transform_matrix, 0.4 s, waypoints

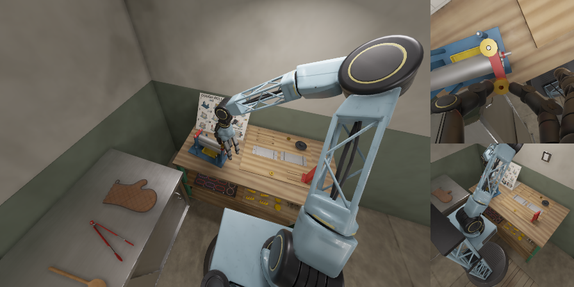R 550 348 1072, 3 -1 -100, -55 -83 -1, 23, tips 0 -26 176, 30 94 176, 0 21 178, -30 95 177. Base. Head 17 52. Camera 13 248 1774, 59 17 -79, 29 -96 1
matrix: 0.834 -0.551 0.026 0.550 -0.551 -0.835 -0.006 0.348 0.025 -0.009 -1.000 1.072; gripper: 0.023; thumb: 0.000 -0.026 0.176; index: 0.030 0.094 0.176; middle: 0.000 0.021 0.178; ring: -0.030 0.095 0.177
base: 0.000 0.000 0.000
head: 0.289 0.901

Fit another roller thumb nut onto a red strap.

matrix: 0.834 -0.551 0.027 0.551 -0.551 -0.834 -0.007 0.348 0.026 -0.009 -1.000 1.062; gripper: 0.009; thumb: 0.000 -0.016 0.173; index: 0.030 0.095 0.176; middle: 0.000 0.007 0.172; ring: -0.030 0.094 0.177
head: 0.287 0.901
